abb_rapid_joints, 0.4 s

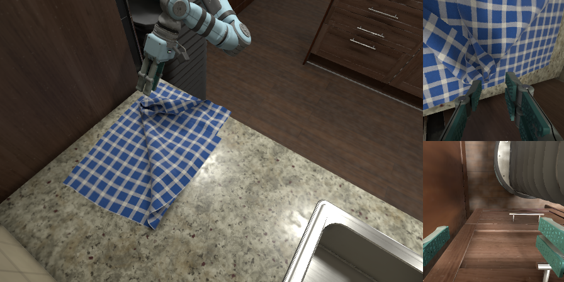R joints -16 13 125 13 -108 8, 222 -253 737, 0 0 -100, 0 100 0, 120. L joints 25 57 124 64 -100 -54, 420 339 1017, 52 -11 -85, 85 11 51, 36. Torso joints 331. Camera 747 768 1527, -46 -28 -85, -57 82 3
T_ROB_R: MoveAbsJ [-15.9,13.2,125.2,13.4,-108.4,8.0], vmax, fine, tool0;
T_ROB_R: g_MoveTo 120.0;
T_ROB_L: MoveAbsJ [25.5,56.6,124.3,63.7,-99.8,-53.7], vmax, fine, tool0;
T_ROB_L: g_MoveTo 36.0;
Set_torso [331.4];

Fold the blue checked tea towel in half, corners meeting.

T_ROB_R: MoveAbsJ [-15.9,13.1,125.3,13.3,-108.5,7.9], vmax, fine, tool0;
T_ROB_L: MoveAbsJ [30.9,62.8,112.0,72.2,-102.7,-46.8], vmax, fine, tool0;
